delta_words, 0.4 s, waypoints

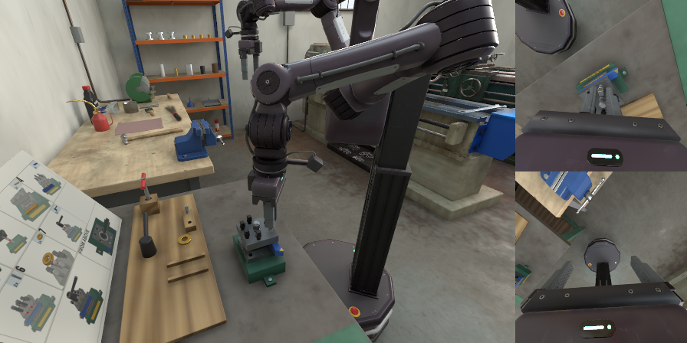R -30 123 1052, 0 100 0, 34 0 94, 110. L 17 357 444, 0 100 0, -28 0 -96, 17. Base. Camera 481, -2 47 88, 100 3 0

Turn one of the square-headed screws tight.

R right 0 tipaway 0 L right 0 ccw 18 close 17
